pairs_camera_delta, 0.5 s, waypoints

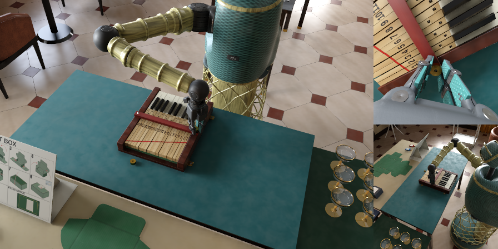R 42 15 1570, -3 68 74, 91 -28 30, 22. Base. Camera 2050, 2 -68 -73

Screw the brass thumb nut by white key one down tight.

position x=-1 y=+0 z=-1 rotation rx=-2.1 ry=+39.9 rz=+43.6 grip=-6 | base forward=+0 left=+0 turn_left=+0.0
